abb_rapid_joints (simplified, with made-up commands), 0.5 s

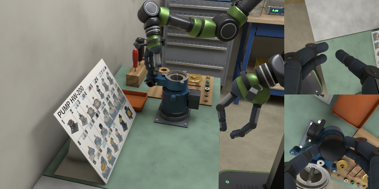R joints -12 34 75 42 -113 92, 616 -37 214, 1 -1 -100, 44 -90 1, 39, tips 0 -28 146, 12 27 147, -12 29 147. L joints 50 -6 138 43 -92 115, 399 457 293, 34 25 -91, 87 -45 20, 13, tips 0 15 145, 12 -14 147, -12 -15 147. Torso joints 723. Base. Camera 590 1042 740, 5 -85 -52, -100 -7 2
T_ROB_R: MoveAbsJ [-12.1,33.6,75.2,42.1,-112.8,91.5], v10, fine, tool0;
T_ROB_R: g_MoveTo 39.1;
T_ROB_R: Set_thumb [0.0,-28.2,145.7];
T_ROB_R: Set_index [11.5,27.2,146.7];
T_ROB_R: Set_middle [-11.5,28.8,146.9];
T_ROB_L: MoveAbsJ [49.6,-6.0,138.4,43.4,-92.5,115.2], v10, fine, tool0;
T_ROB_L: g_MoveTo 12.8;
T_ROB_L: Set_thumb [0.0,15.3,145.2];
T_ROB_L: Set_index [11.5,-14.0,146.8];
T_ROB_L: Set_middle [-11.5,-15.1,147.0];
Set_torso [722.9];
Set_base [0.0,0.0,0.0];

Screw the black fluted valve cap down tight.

T_ROB_R: MoveAbsJ [-13.3,25.3,88.9,30.6,-88.4,133.0], v150, fine, tool0;
T_ROB_R: g_MoveTo 22.1;
T_ROB_R: Set_thumb [0.0,-16.2,141.7];
T_ROB_R: Set_index [11.5,18.1,144.1];
T_ROB_R: Set_middle [-11.5,17.6,144.2];
T_ROB_L: g_MoveTo 12.4;
T_ROB_L: Set_thumb [0.0,14.6,144.4];
T_ROB_L: Set_index [11.5,-14.2,146.9];
T_ROB_L: Set_middle [-11.5,-15.5,146.9];
Set_base [-0.1,0.0,0.0];
